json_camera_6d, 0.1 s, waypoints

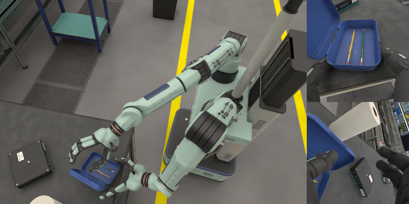R -285 246 892, -71 70 -3, -55 -59 -60, 79, tips 0 -52 177, 15 50 178, -15 50 178. L -188 327 1023, -86 -1 52, 34 -76 56, 124, tips 0 53 183, 15 -122 159, -15 -65 181. Camera 1074, 5 -55 -83
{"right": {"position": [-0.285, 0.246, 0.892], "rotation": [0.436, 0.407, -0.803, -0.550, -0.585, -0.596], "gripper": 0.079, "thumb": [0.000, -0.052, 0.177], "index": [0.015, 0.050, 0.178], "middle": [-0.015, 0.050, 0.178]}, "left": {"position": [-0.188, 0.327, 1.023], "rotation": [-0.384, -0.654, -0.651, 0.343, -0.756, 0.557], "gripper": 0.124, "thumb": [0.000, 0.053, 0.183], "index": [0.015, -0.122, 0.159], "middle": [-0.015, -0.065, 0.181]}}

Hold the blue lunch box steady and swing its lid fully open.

{"right": {"position": [-0.285, 0.246, 0.892], "rotation": [0.436, 0.407, -0.803, -0.550, -0.585, -0.596], "gripper": 0.079, "thumb": [0.000, -0.051, 0.177], "index": [0.015, 0.050, 0.178], "middle": [-0.015, 0.050, 0.178]}, "left": {"position": [-0.188, 0.328, 1.024], "rotation": [-0.381, -0.662, -0.645, 0.354, -0.749, 0.560], "gripper": 0.121, "thumb": [0.000, 0.041, 0.185], "index": [0.015, -0.126, 0.156], "middle": [-0.015, -0.078, 0.179]}}
